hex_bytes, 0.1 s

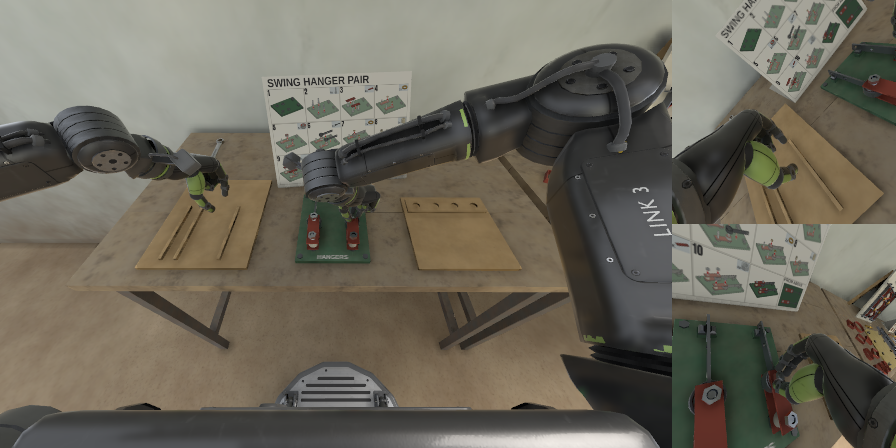R 41 410 375, 2 100 3, 63 -4 77, 10, tips 15 35 124, 23 60 125, 6 60 125, -10 42 56, -22 42 51. L -265 350 367, 0 100 0, -26 0 -97, 22, tips 15 -21 124, 15 -72 125, 7 -44 74, -10 -40 66, -21 -39 59. Base. Head 0 50. Camera 463, 0 77 64, 100 0 0

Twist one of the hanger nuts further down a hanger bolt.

7FD7F38028017D9882FFF8008008008008008008008008008008008008008008007FC801801800800800C74800800800800800800800800800800800800800800800800800800800800
